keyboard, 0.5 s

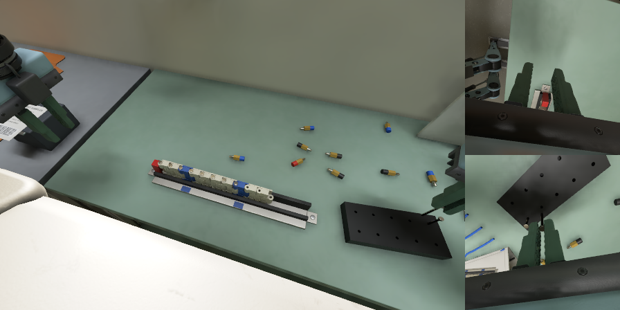R 360 324 131, 0 100 1, -79 -1 61, 7. L -325 277 259, 0 100 0, 30 0 95, 26. Base. Head 17 54. Camera 434, 0 81 58, 100 0 0

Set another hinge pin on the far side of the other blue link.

R> a1 r10 s1 x7
